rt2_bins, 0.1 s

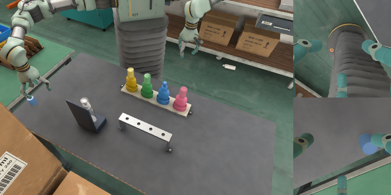R 390 -631 103, 0 1 -100, -20 -98 0, 96, tips 0 -56 147, 49 28 146, -48 28 146. L 387 178 205, 0 0 -100, 69 -73 0, 70, tips 0 43 147, 37 -21 147, -37 -22 147. Base. Camera 1153 -241 861, -60 16 -79, 24 97 1

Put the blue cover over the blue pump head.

0 128 117 125 128 128 128 82 128 128 128 128 128 128 128 128 128 128 128 128 128 128 128 130 128 128 128 128 128 128 128 128 128 128 128 128
